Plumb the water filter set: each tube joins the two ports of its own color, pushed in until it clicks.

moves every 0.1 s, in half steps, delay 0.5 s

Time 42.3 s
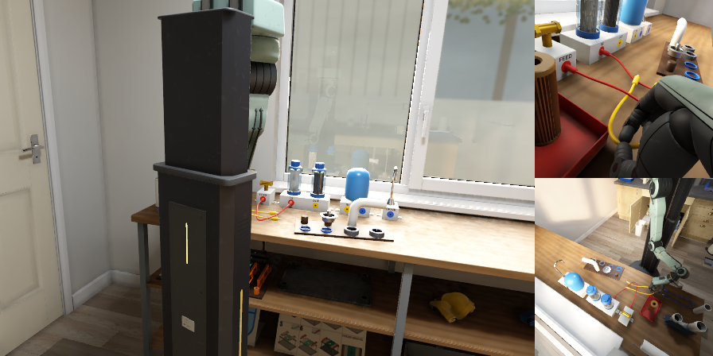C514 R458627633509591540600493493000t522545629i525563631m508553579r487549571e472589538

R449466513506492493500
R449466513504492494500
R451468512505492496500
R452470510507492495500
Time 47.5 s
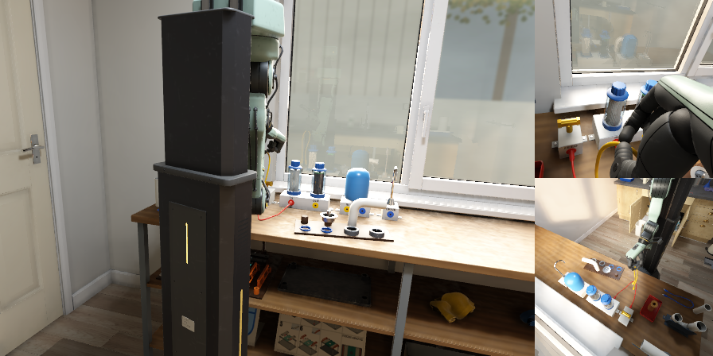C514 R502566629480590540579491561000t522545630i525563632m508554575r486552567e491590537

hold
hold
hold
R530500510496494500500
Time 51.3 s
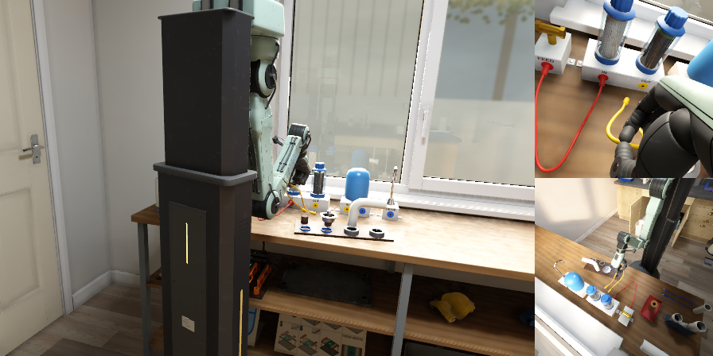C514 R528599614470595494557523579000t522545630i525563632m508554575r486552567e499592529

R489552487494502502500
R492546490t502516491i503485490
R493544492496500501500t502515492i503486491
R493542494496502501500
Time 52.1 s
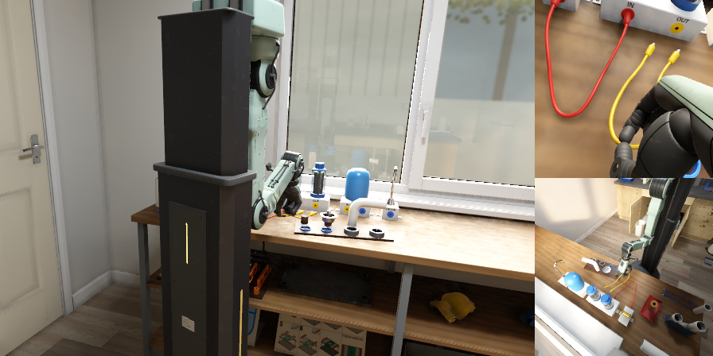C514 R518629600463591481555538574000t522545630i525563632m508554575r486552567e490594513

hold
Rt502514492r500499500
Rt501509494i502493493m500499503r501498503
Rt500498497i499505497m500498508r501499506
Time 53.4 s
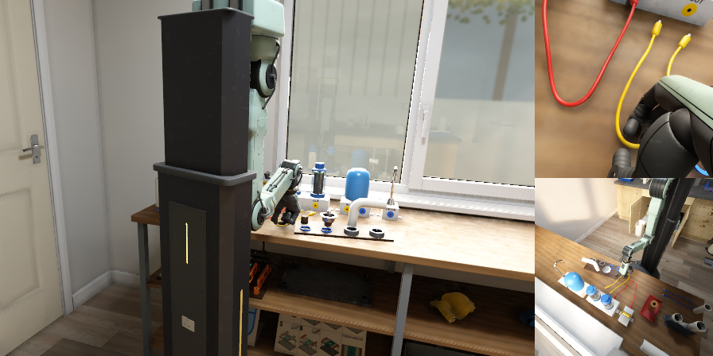C514 R517637599462590479555540573010t522535629i524576629m508553587r487549577e489593511

R521460509519544488500i500497500
R522464519520544486500
R523464526520542484500
R523466527520542486500i500499500
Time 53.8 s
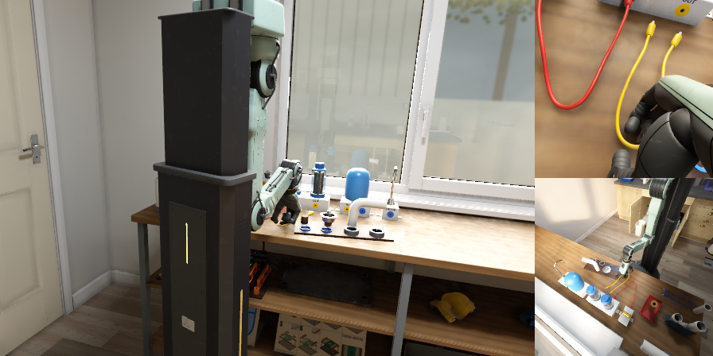C514 R517636599462590481558539571013t522535629i523580630m508553589r487548580e488593509

R524468529518544486500
R528476534515546490500
R532482539514546492500
R536490542511546496500
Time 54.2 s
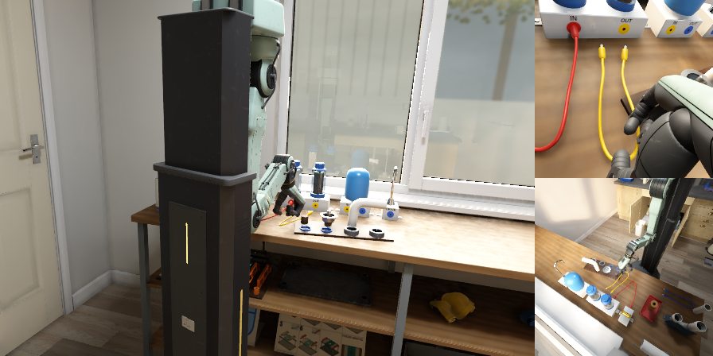C514 R523626602469595510584522550012t522535629i523579631m508553590r487548580e486593502

R537496546508548499500
R538504548504550500500
R537510546503550501500
R536518544501548502500
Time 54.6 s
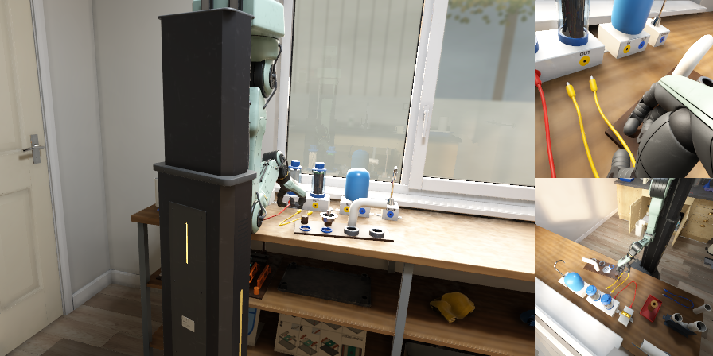C514 R528620608484594529597509525012t522535629i523578631m508553590r487548580e488593503

R536526542498548501500
R530534538495548498500
R526538535494546496500
R523536532495542493500
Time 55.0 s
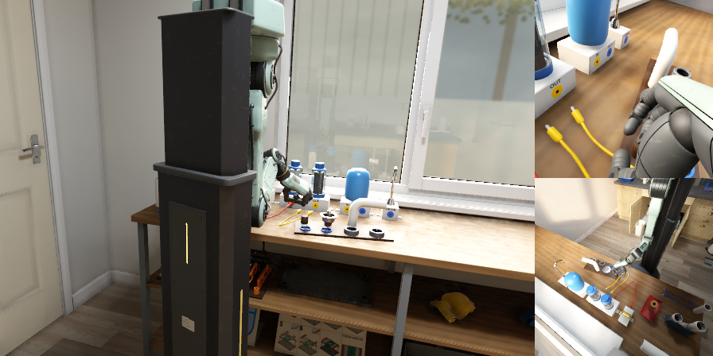C514 R537618618499592539599506488012t522535629i523578631m508553590r487548580e491593519

R522532528497538493500
R517526521498532494500
R508512510497516497500
R503502501
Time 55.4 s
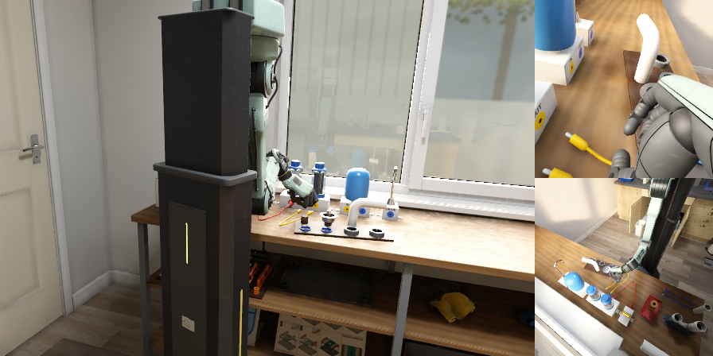C514 R547624629515592535585506448012t522535629i523578631m508553590r487548580e495590539

hold
hold
R501504502503486503500t500502500i501497500
R502508506507472506500t500501500i500499500
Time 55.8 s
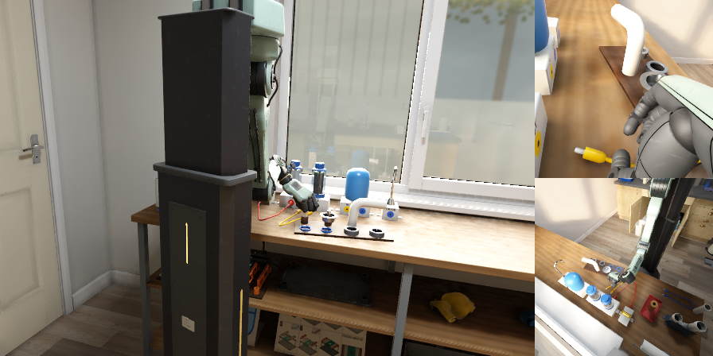C514 R552631635529592526566500425012t522535629i523578631m508553590r487548580e497583556

R502508506508468505500t500506497i501493497m500500498r500500498
R501506504508468503500t500500499i500498500m499500500r500501500
R501506504507468506500t500502500i500498500m500500501
R504506505507468506500t501506498i501494498m500500499r500500499
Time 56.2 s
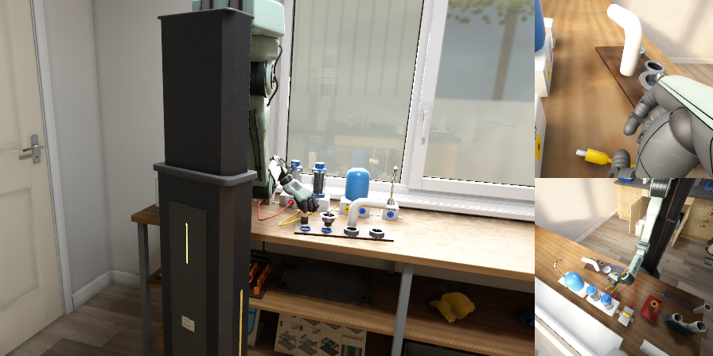C514 R552631635530592525565499424012t522535629i523578631m508553590r487548580e497583557

R504508505508470503500t500499501i500500501m500500501r500500501
R502508506508474503500t500499500i500499500
R501512504505482502500t499498502i499503502m500500501r500500501
R501518502503490501500
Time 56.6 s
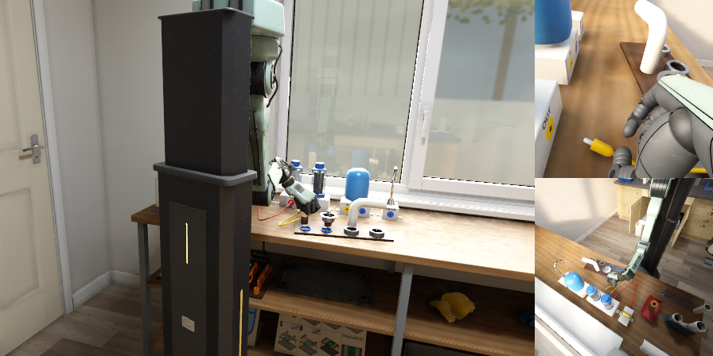C514 R552633637519592535581506441006t522539627i524573629m508553589r487548579e497587548

R500524500
R500522500
R500512500
hold
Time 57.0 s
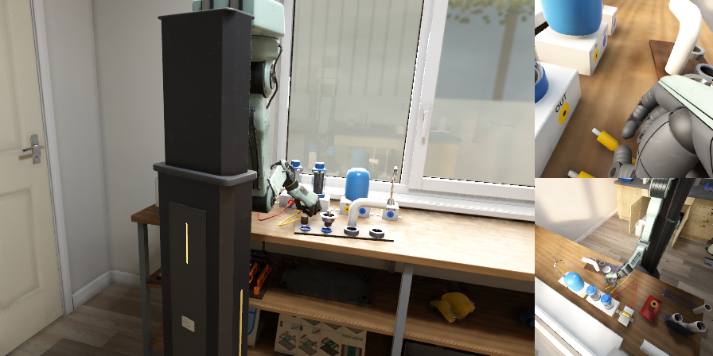C514 R552635638508590542591511459003t523540627i524572630m508552589r487549579e497589539

hold
Rt500505500i500497500
Rt500506500i500495500
hold
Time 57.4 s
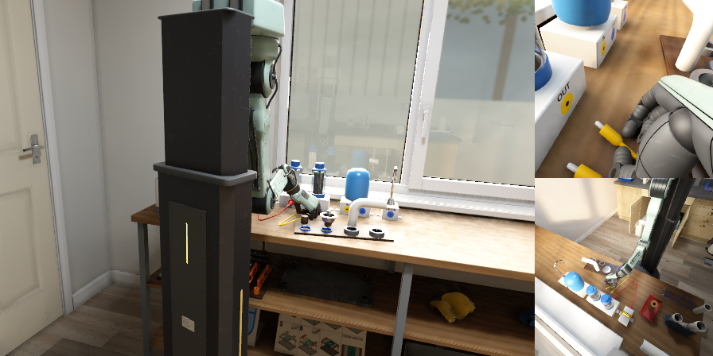C514 R553639639504590544593512466005t522539629i524573631m508553590r487549580e497590538

Rt500504500i500496501
Ri500501501
Rt500504499i500501500
Rt500505499
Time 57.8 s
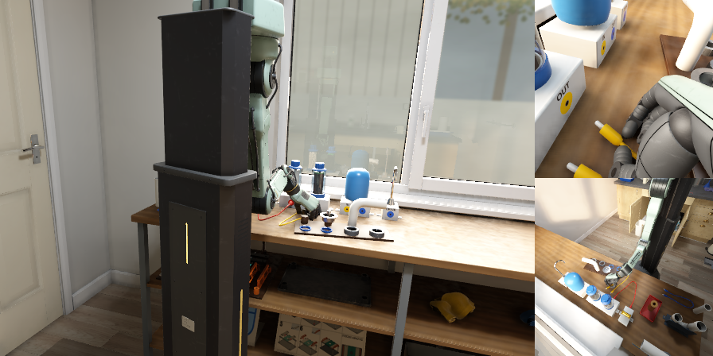C514 R553639639505590544593512466004t522540629i524572630m508553590r487549580e497590538

hold
Rt501504497i501496498
Rt502514491i502486493m500500497r500500497
Rt504523484i505478486m500499496r500500496
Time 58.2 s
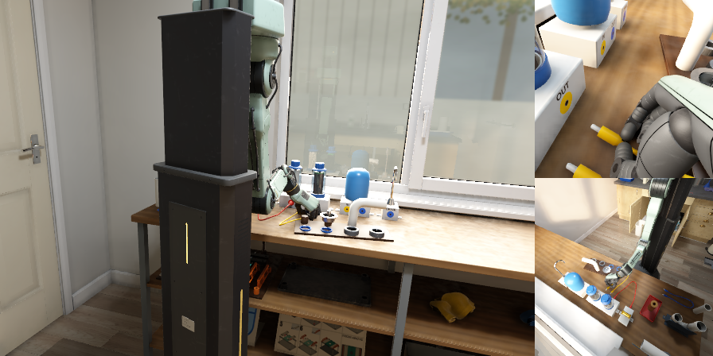C514 R553639639505590544593512466000t522545629i524568631m508552590r487549580e497590538

Rt504524484i505478485
R500496500t503520487i504482489m500500496r500500496
R500488500t502517490i503485491m500500496
R500478500t502513493i502489494m500500496r500500497
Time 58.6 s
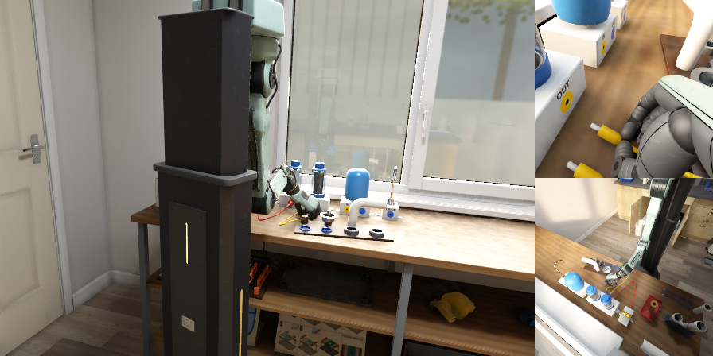C514 R552639639504590544593512466000t522547629i525569630m508552590r487549580e497590538

R500468500t502512493i502489494m500500496r500500497
R501472502m500500496r500501497
Rm500500496r500501497
R500498500r500501497
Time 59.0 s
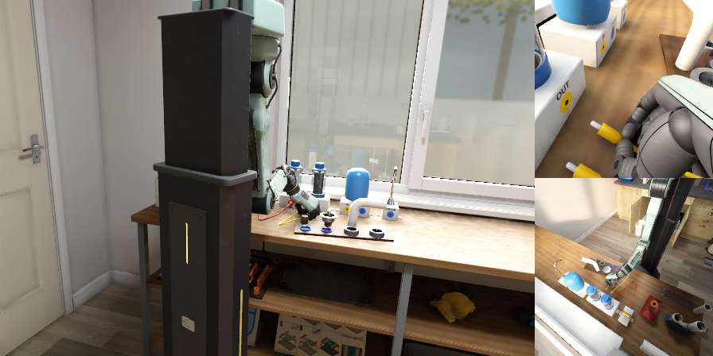C514 R552639639504590544593512466000t522548628i525567630m508552585r487549575e497590538

Rm500501498
Rr499501498
R499480487503498497500m500502499r499502499
R502442465508496493500m500501499
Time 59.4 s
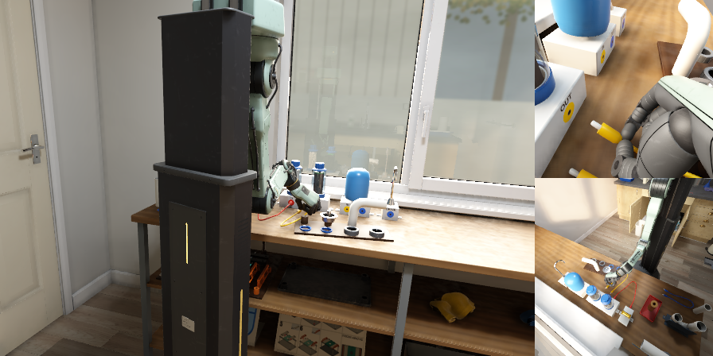C514 R553633639504590544593512466000t522548628i525567630m508552579r487549571e497590538

R501414446515494488500
R501406437521494483500t502515491i503486492
R501404437527494481500t503518489i504484490
R502404439531494481500t503520487i504481488
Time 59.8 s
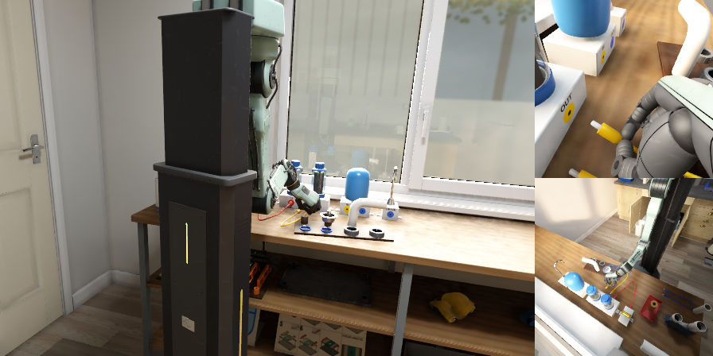C514 R552633638505590544593512466000t522548628i525567630m508553577r486550568e497590538

R503404441530494484500t504523485i505479486
R506404442526492490500t504525483i505477484
R514412452520490497500t505526482i506476483
R526428473513486501500
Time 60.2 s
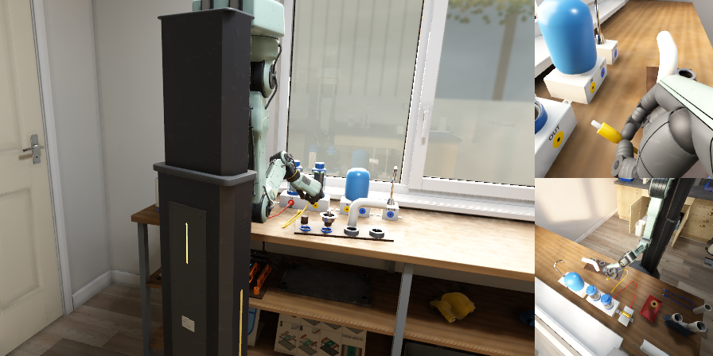C514 R553614627511582556596506471000t522548629i525567630m508554576r486552568e493593524

R542450499508482505500
R558478527505482507500
R563508542500486504500
R560538550493492505500t504524484i505478485r500500499
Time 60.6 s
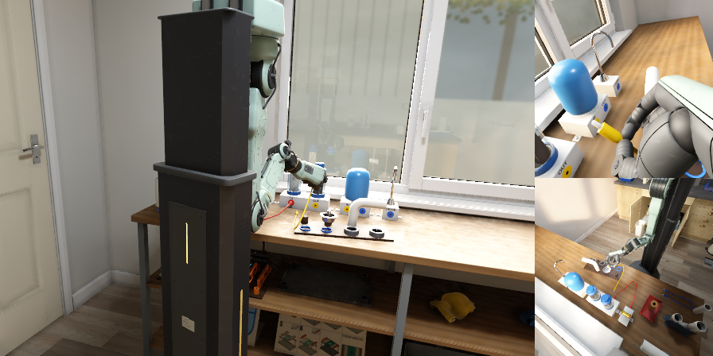C514 R554592615514568572597503478000t522548628i525567630m508554576r486552568e488593506

R547560550487496505500t505526482i506476483
R533576547478500504500
R525584542468504506500
R521580537458506508500
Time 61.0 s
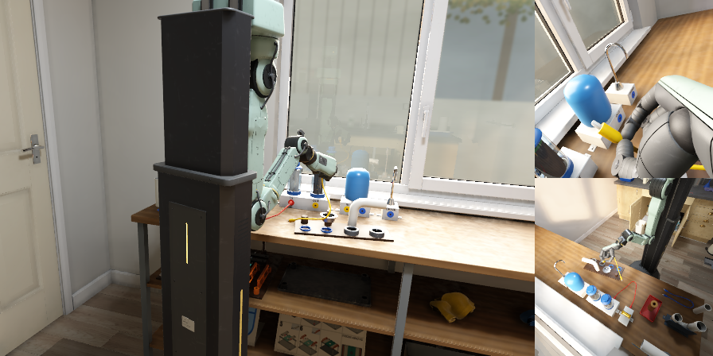C514 R564583617502564577599508491000t522549628i525567630m508554576r486552568e489594511

R523572532453506507500
R531566525452508508500
R536562516454508509500
R542554509459506510500
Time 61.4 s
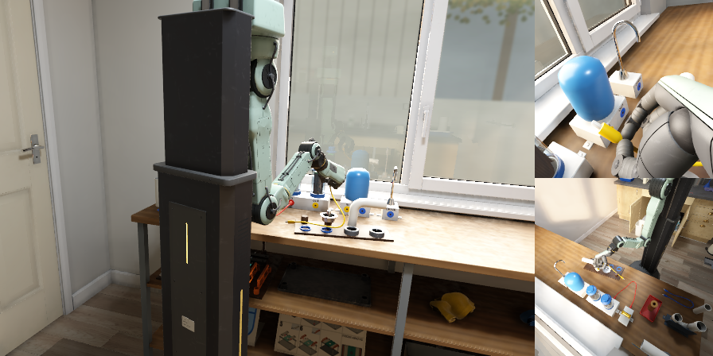C514 R573598627497573568599511493000t522549629i525567630m508554576r486552567e498593523

R546550504462506508500
R546548502468506506500
R544546502474506506500
R539542502482506505500
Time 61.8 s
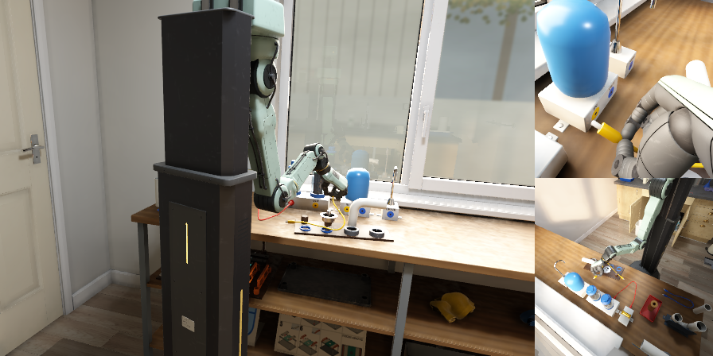C514 R579615632494592539598513483000t522549629i525567630m508554576r486552567e507588539

R532534500490504502500
R517518500
hold
Rt504524483i505477484
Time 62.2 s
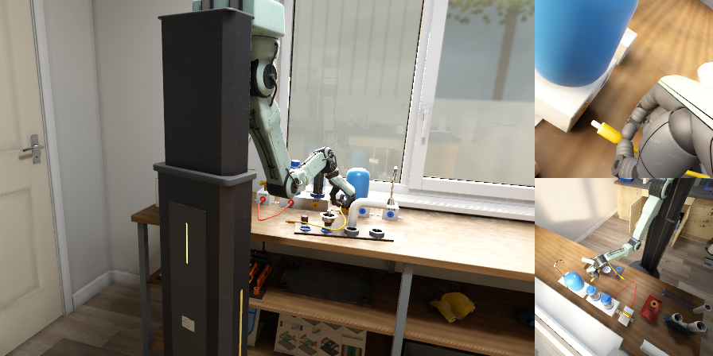C514 R589627632489598513596514475000t522549629i525567630m508554576r486552567e518580555

Rt503521487i504480488m500501498r500501499
R501500502t503517490i504484491m500501497r500501498
R503502507496502501500t502513492i502488493m500501498r500501499
R502502512493504503500t502513492
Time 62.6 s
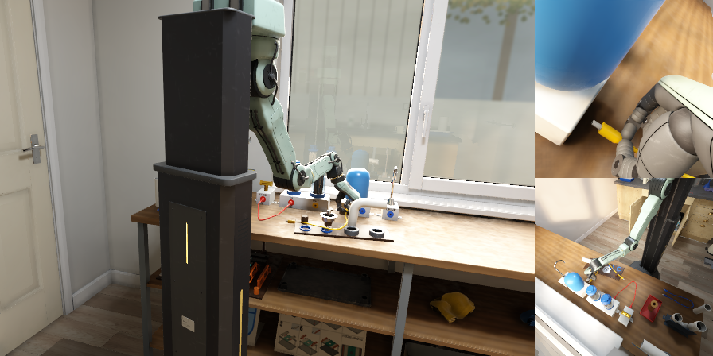C514 R595633632487599507595514472000t522549629i525567630m508554576r486552567e523574561

R502500512492504501500i503487493m500500501r500500501
R502500510m500499502
hold
hold
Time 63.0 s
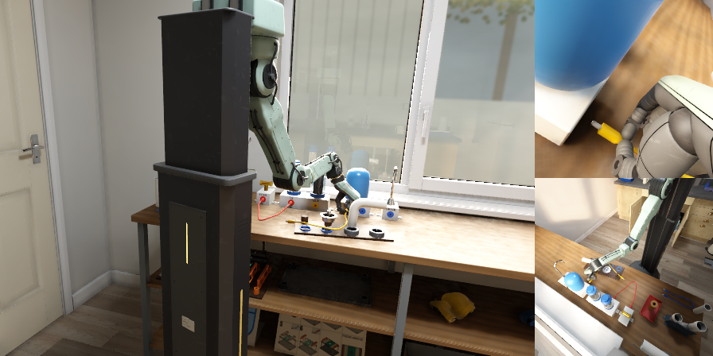C514 R595633632488599507595514472000t522548629i525567631m508555574r486553566e523574561

R500500500r500499501
hold
R500500500498500501500
R500498500491506505500
